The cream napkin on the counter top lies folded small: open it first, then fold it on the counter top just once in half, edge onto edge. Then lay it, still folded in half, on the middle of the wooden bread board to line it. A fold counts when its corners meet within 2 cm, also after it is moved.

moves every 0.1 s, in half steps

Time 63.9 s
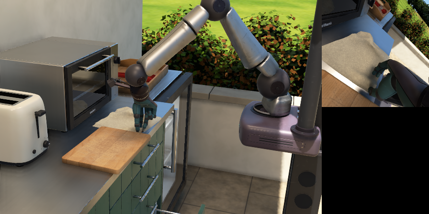C521 R488650601497599484530516594037t515521624i524573625m506573625r491540566l479540559e550538599

hold
hold
hold
R501500496502498499500t500497500i500506500m500503500
R500502494507498496500
R498504491518500495500t500497500i500506500
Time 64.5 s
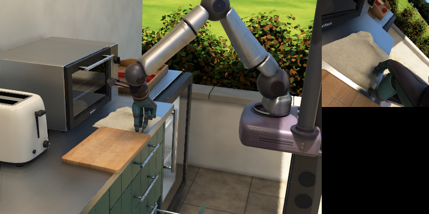C521 R488650601497599484530516594041t515519624i524576625m506575625r491540566l479539560e550538599

R500506492526500491500
R500508492532500491500
R500508494532500491500i501502500
R501506496525500493500
Ri501500500
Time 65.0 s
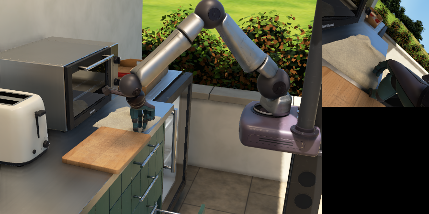C521 R488651600503600503530496595044t515518624i524579625m506576625r491540566l479539560e545543591

Ri500499500
Ri499497500
hold
hold
R503504503
R503504505t501500500
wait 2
